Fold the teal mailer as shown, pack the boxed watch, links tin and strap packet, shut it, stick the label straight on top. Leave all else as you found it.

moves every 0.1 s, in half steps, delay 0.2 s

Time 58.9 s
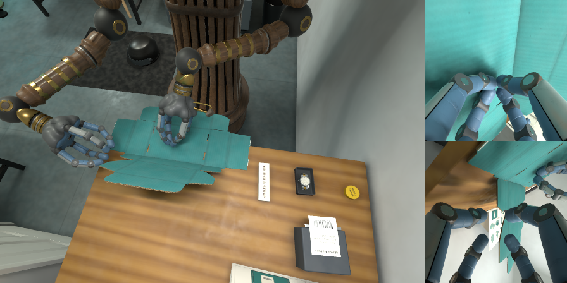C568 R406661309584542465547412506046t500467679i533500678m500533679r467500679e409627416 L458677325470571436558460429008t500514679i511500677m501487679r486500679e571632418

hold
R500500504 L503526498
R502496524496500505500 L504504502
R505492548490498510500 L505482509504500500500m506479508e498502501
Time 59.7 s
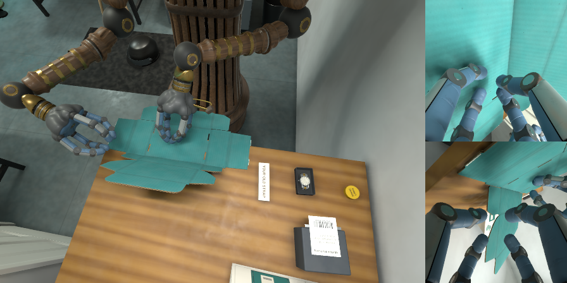C568 R407659319580546462555417513046t500467679i533500678m500533679r467500679e412633427 L459671326470575441558465426027t500513679i537499687m507467686r486500679e571632418

R506490587481496516500 L511502491539502503500i502498501m494517493
R507490588481496516500 L509502492539502503500i495499499
R513494587483498514500 L509500492540502502500i488500498m499505498
R521500585486502515500 L508498491539502503500i481501495
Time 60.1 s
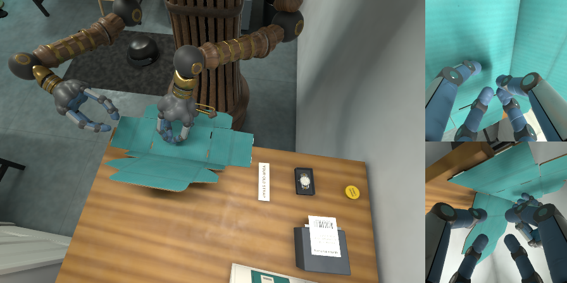C568 R408657338574551456565428526046t500467679i533500678m500533679r467500679e414639450 L461670325469588463557487419011t500513679i544497689m500483680r486500679e564633414

R533510580490506515500 L509496488539502503500i476503492
R543518574495510512500 L510496490539502503500i480503492
R553526564500514507500e500478627 L510498490537502504500
R560532555501516506500 L509498488537502504500
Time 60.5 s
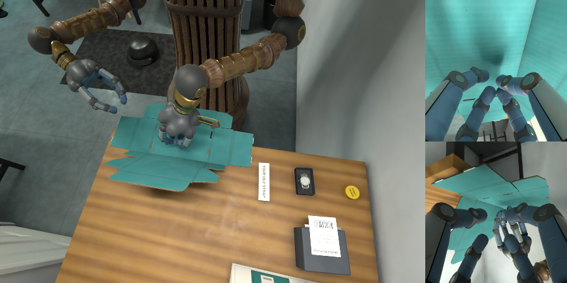C568 R413658355566556449574439529046t500467679i533500678m500533679r467500679e416640477 L463670323467594491556512418008t500513679i523498683m500486679r486500679e561628400

R562534552504518507500 L509498488539502503500
R563536549506520506500 L510502490539502503500
R564536546507520505500 L510510490537502504500
R565536548508520507500 L508518491532502503500
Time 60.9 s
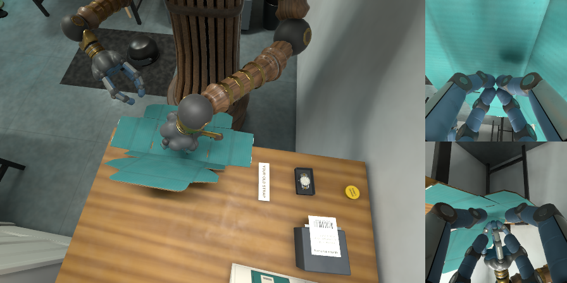C568 R425665367555561443581443517046t500467679i533500678m500533679r467500679e416634503 L464670322465592519555536425008t500513679i515500679m500486679r486500679e560621386

R565536548507520508500 L504528495519502501500
R561534545506520506500 L502538499
R554528541505518504500 L501538502
R544524532505514504500 L500532504
